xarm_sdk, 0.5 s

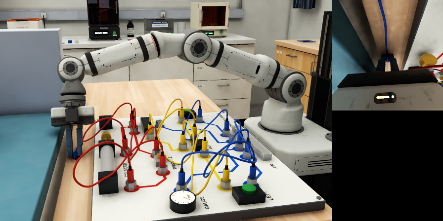R 788 217 15, 0 42 -91, -100 0 0, 12. Base. Camera 701 1074 402, -18 -93 -31, -98 19 0
arm.set_servo_cartesian([788.5, 217.0, 15.1, -180.0, 24.9, -90.3])
arm.set_gripper_position(96)
base.move(0.0, 0.0, 0.0)

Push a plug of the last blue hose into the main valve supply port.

arm.set_servo_cartesian([789.5, 215.8, 77.8, -175.1, 24.2, -83.6])
arm.set_gripper_position(3)
base.move(0.1, 0.0, 0.0)
